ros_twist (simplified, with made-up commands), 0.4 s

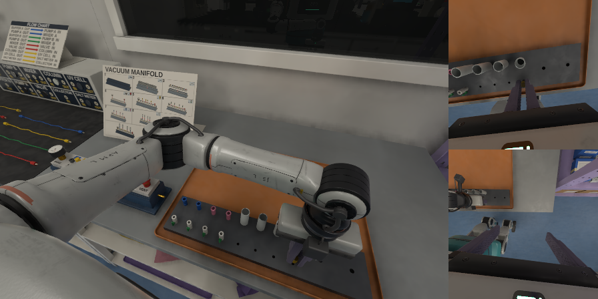R 307 -316 405, 0 0 -100, 0 -100 0, 128. L 361 -37 55, 0 0 -100, 14 -99 0, 11. Base. Head 27 42. Camera 145 38 534, 66 34 -67, 45 -89 0

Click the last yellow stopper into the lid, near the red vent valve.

right_twist: {linear: {x: 0.000, y: 0.000, z: 0.000}, angular: {x: 0.00, y: 0.00, z: 0.00}}
right_gripper: {position: 0.128}
left_twist: {linear: {x: -0.006, y: 0.195, z: 0.105}, angular: {x: 0.00, y: 0.00, z: 0.00}}
left_gripper: {position: 0.000}
cmd_vel: {linear: {x: 0.000, y: 0.000}, angular: {z: 0.000}}
head: {pan: 0.00, tilt: 0.00}
